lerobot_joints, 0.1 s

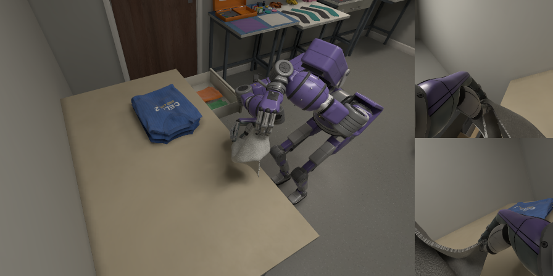R joints 112 16 -71 110 0 -103 132, 646 21 936, 78 37 -51, 56 -78 28, 0, tips 11 40 125, 19 49 125, 4 53 126, -13 47 122. L joints 158 20 -85 77 44 -109 75, 666 162 1127, 36 31 -88, -67 -57 -48, 1, tips 17 -40 123, 20 -57 126, 4 -54 124, -13 -50 122. Torso joints 220. Base. Camera 1107 576 1697, -34 -59 -73, -88 48 2
{"right_j1.pos": 112.4, "right_j2.pos": 16.2, "right_j3.pos": -71.4, "right_j4.pos": 110.1, "right_j5.pos": -0.1, "right_j6.pos": -103.4, "right_j7.pos": 131.6, "right_grip.pos": 0, "right_thumb_x.pos": 10.5, "right_thumb_y.pos": 39.6, "right_thumb_z.pos": 124.8, "right_index_x.pos": 19.5, "right_index_y.pos": 49.4, "right_index_z.pos": 125.2, "right_middle_x.pos": 3.6, "right_middle_y.pos": 52.5, "right_middle_z.pos": 125.8, "right_ring_x.pos": -12.8, "right_ring_y.pos": 47.2, "right_ring_z.pos": 121.7, "left_j1.pos": 158.0, "left_j2.pos": 20.5, "left_j3.pos": -85.0, "left_j4.pos": 76.5, "left_j5.pos": 44.4, "left_j6.pos": -109.1, "left_j7.pos": 75.5, "left_grip.pos": 1, "left_thumb_x.pos": 16.9, "left_thumb_y.pos": -39.6, "left_thumb_z.pos": 122.9, "left_index_x.pos": 20.4, "left_index_y.pos": -56.6, "left_index_z.pos": 125.7, "left_middle_x.pos": 4.1, "left_middle_y.pos": -54.2, "left_middle_z.pos": 124.2, "left_ring_x.pos": -12.9, "left_ring_y.pos": -50.3, "left_ring_z.pos": 121.9, "t1.pos": 220.0, "forward.pos": 0.0, "left.pos": 0.0, "turn_left.pos": 0.0}

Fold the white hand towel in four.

{"right_j1.pos": 115.4, "right_j2.pos": 20.1, "right_j3.pos": -70.4, "right_j4.pos": 112.4, "right_j5.pos": 6.9, "right_j6.pos": -101.5, "right_j7.pos": 125.3, "right_grip.pos": 1, "right_thumb_x.pos": 17.3, "right_thumb_y.pos": 65.2, "right_thumb_z.pos": 114.0, "right_index_x.pos": 19.5, "right_index_y.pos": 35.2, "right_index_z.pos": 118.9, "right_middle_x.pos": 4.6, "right_middle_y.pos": 43.8, "right_middle_z.pos": 121.6, "right_ring_x.pos": -12.8, "right_ring_y.pos": 47.2, "right_ring_z.pos": 121.7, "left_j1.pos": 157.1, "left_j2.pos": 24.3, "left_j3.pos": -83.0, "left_j4.pos": 80.3, "left_j5.pos": 46.7, "left_j6.pos": -106.8, "left_j7.pos": 73.2, "left_grip.pos": 0, "left_thumb_x.pos": 17.8, "left_thumb_y.pos": -56.6, "left_thumb_z.pos": 115.9, "left_index_x.pos": 19.9, "left_index_y.pos": -43.8, "left_index_z.pos": 120.4, "left_middle_x.pos": 3.9, "left_middle_y.pos": -50.3, "left_middle_z.pos": 122.7, "left_ring_x.pos": -12.9, "left_ring_y.pos": -50.3, "left_ring_z.pos": 121.9, "t1.pos": 220.8, "forward.pos": -0.1, "left.pos": -0.1, "turn_left.pos": 0.0}
